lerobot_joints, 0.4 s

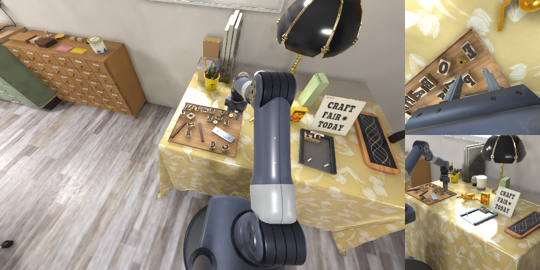R joints -15 63 56 0 61 35, 632 157 69, 0 0 -100, -34 -94 0, 49. Torso joints 498. Base. Camera 10 173 751, 54 15 -83, 26 -96 0
{"j1.pos": -15.3, "j2.pos": 63.4, "j3.pos": 55.8, "j4.pos": -0.1, "j5.pos": 60.7, "j6.pos": 35.5, "grip.pos": 45, "t1.pos": 497.8, "forward.pos": 0.0, "left.pos": 0.0, "turn_left.pos": 0.0}

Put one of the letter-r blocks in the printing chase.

{"j1.pos": -21.7, "j2.pos": 66.6, "j3.pos": 49.0, "j4.pos": 0.0, "j5.pos": 63.9, "j6.pos": 30.4, "grip.pos": 45, "t1.pos": 497.8, "forward.pos": -0.1, "left.pos": 0.0, "turn_left.pos": 0.0}
